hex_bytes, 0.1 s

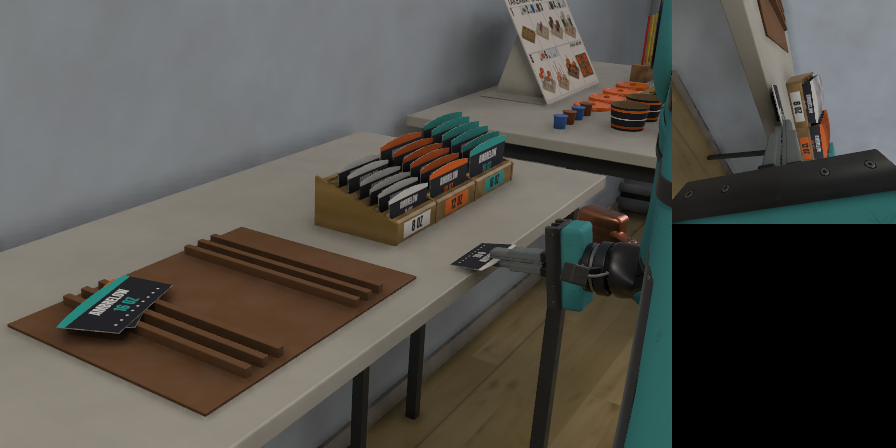R 237 426 1045, -82 14 56, -11 -99 8, 0. Camera 430, 1 34 94, 100 -2 0

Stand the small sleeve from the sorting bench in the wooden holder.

8028247FC800800800FFF
